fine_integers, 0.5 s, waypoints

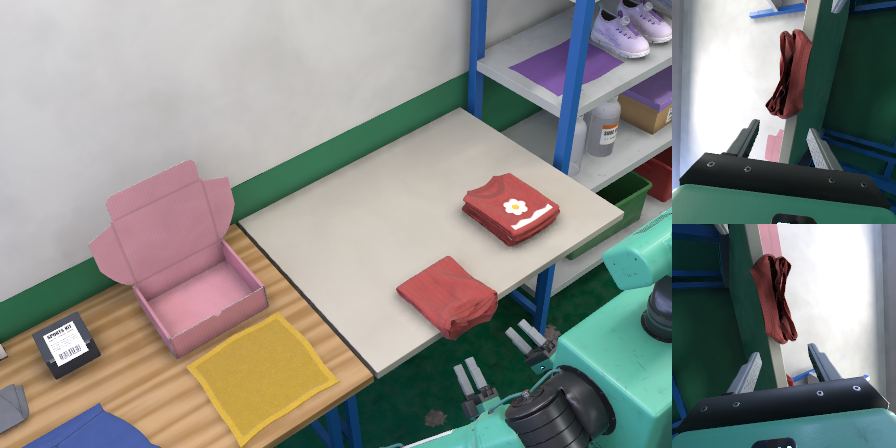R 440 -86 743, 86 18 47, -48 0 88, 69. L 439 88 739, 87 -19 46, 47 0 -88, 70. Base. Camera -333 837 2243, 63 -36 -69, -57 -82 -9
43973,-8571,74291,7093,9763,14940,6877,43898,8830,73913,-7156,9893,-14956,7024,0,0,0

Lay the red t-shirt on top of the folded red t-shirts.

45111,-7474,74319,6801,9232,14961,7484,45087,7682,73981,-6929,9301,-15018,7525,10,1,1
